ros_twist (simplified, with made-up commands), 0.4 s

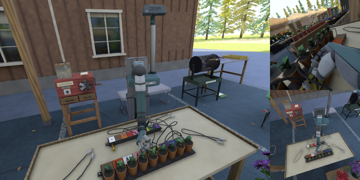R 711 -43 64, 75 49 -45, 54 -84 -2, 2, tips 18 34 106, 18 57 108, 6 46 63. Base. Camera 1317 -181 712, -93 10 -37, 13 99 -5

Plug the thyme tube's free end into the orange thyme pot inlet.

twist: {linear: {x: 0.002, y: 0.002, z: 0.000}, angular: {x: 0.05, y: -0.04, z: -0.02}}
gripper: {position: 0.000}
thumb: {thumb_x: 0.000, thumb_y: 0.000, thumb_z: 0.000}
index: {index_x: 0.000, index_y: 0.000, index_z: 0.000}
middle: {middle_x: 0.000, middle_y: 0.000, middle_z: 0.000}
cmd_vel: {linear: {x: 0.000, y: 0.000}, angular: {z: 0.000}}
